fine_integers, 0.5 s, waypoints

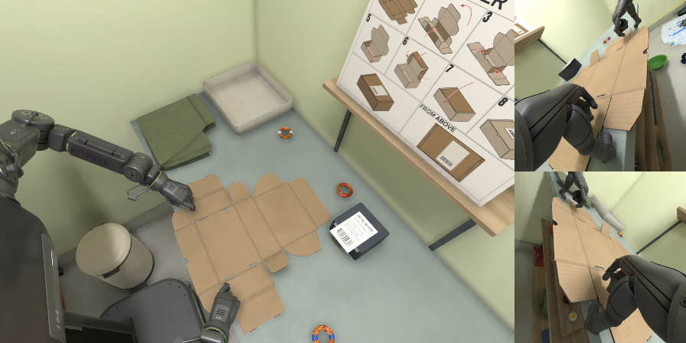R 376 -117 811, 13 16 -98, 63 75 21, 29, tips 13 11 91, 13 67 92, 5 37 62, -8 34 55, -18 33 51. L 374 209 811, 13 -16 -98, -63 74 -21, 29, tips 13 -11 91, 13 -67 91, 5 -37 62, -8 -34 56, -18 -33 50. Base. Camera 418 -267 1650, 23 49 -84, 89 -45 -2
37591,-11655,81139,10379,28742,3004,2860,1322,1084,9081,1334,6745,9160,506,3662,6245,-826,3352,5528,-1792,3307,5054,37379,20858,81127,-10570,28697,-3018,2875,1330,-1080,9062,1301,-6747,9097,495,-3683,6245,-814,-3389,5596,-1797,-3312,4995,0,0,0

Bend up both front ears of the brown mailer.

37643,-10959,80245,10379,28745,3002,2901,1328,1091,9080,1335,6759,9164,511,3693,6193,-828,3355,5507,-1771,3310,5064,37429,20042,80218,-10569,28702,-3009,2881,1371,-1013,9050,1355,-6786,9109,495,-3680,6175,-822,-3396,5520,-1784,-3320,4995,-3,-24,0
